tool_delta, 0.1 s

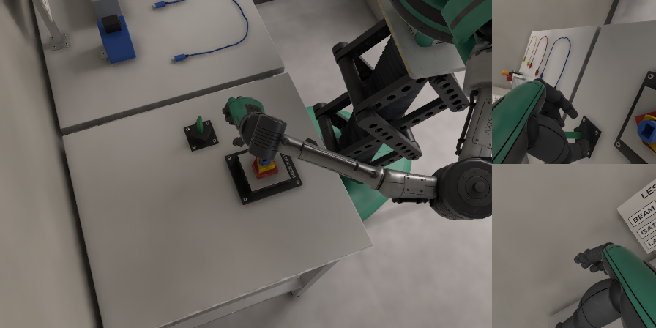R -73 477 744, -4 20 -98, -100 1 5, 96, tips 15 -12 123, 21 106 124, 4 106 125, -13 107 122, -28 104 102. L 15 819 462, -36 93 6, -9 3 -100, 20, tips 15 -22 124, 15 -71 126, 6 -43 74, -10 -41 65, -22 -39 59. Base. Camera 929, 4 91 42, 100 -4 0

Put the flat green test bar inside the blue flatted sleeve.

R500500500 L483489504489498471499t500500500i500500500m500500500r500501501l501500501 B500500500
